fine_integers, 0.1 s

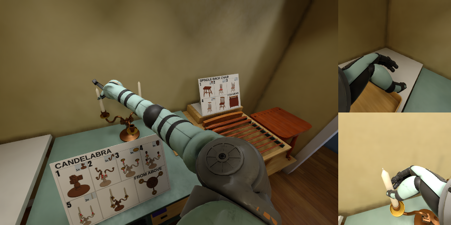R 773 -384 302, 66 44 -61, 47 -88 -12, 11, tips 12 27 104, 20 50 105, 5 50 105. L 541 243 343, 33 -72 -61, -91 -42 1, 41, tips 13 -12 104, 20 -66 105, 5 -66 105. Base. Head -54 35. Camera 74 -71 706, 45 -66 -60, -81 -59 4
77264,-38373,30247,-25059,-5521,-11800,1104,1207,2658,10437,1968,5003,10517,459,5042,10492,54145,24250,34300,20662,-13175,10175,4144,1328,-1225,10407,2049,-6610,10496,529,-6648,10521,0,0,0,-9431,6096

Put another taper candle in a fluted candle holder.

77261,-38414,29869,-25065,-5523,-11793,0,1422,3850,10054,1815,4131,10214,459,4754,10381,54137,24244,34300,20668,-13180,10173,4131,1359,-1210,10404,2046,-6614,10494,532,-6639,10521,-2,-1,-3,-9428,6096
